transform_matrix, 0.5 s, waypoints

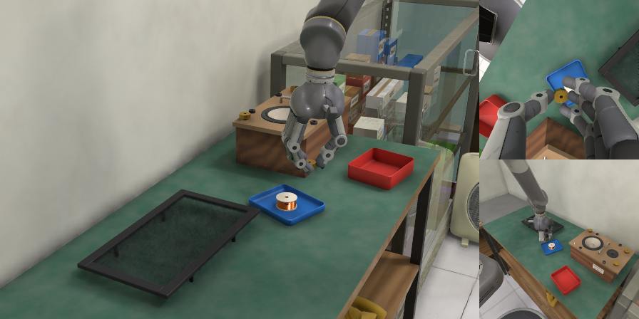R 526 -7 132, 5 2 -100, 92 38 5, 23, tips 0 -21 175, 30 14 177, 0 26 179, -30 13 176. Base. Camera 378 1218 683, 22 -88 -41, -97 -24 -1
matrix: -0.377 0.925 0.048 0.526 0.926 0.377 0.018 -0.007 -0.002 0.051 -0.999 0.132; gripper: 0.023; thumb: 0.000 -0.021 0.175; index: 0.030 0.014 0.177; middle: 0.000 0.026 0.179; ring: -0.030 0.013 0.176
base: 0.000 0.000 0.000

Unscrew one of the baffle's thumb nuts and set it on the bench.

matrix: 0.055 0.997 0.051 0.499 0.998 -0.054 -0.007 0.096 -0.004 0.051 -0.999 0.066; gripper: 0.009; thumb: 0.000 -0.012 0.173; middle: 0.000 0.014 0.175
